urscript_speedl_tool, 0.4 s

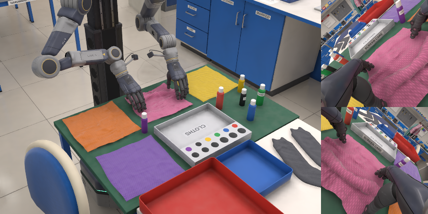R -110 940 1373, 7 100 0, 66 -5 -75, 96, tips 16 -16 121, 21 106 124, 4 106 125, -13 107 122, -28 104 102. L 66 940 1469, -2 100 -6, -42 4 90, 96, tips 15 6 124, 21 -106 124, 4 -106 125, -13 -107 122, -28 -104 102. Base. Camera 958, 0 57 82, 100 0 0

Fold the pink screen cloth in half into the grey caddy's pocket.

speedl(in_tool([0.007, 0.036, -0.056, 0.04, 0.01, 0.00]), a=5) # right
rq_move(61) # right
set_thumb([-0.002, 0.050, 0.007]) # right
set_index([0.000, -0.044, 0.004]) # right
set_middle([0.000, -0.041, 0.000]) # right
set_ring([0.000, -0.038, 0.000]) # right
set_little([0.001, -0.030, 0.013]) # right
speedl(in_tool([0.012, -0.019, -0.054, -0.04, 0.01, 0.00]), a=5) # left
rq_move(76) # left
set_thumb([0.000, -0.041, 0.002]) # left
set_index([0.000, 0.043, 0.004]) # left
set_middle([0.000, 0.041, 0.000]) # left
set_ring([0.001, 0.038, 0.000]) # left
set_little([0.001, 0.031, 0.014]) # left
set_base([0.000, 0.000, 0.000])
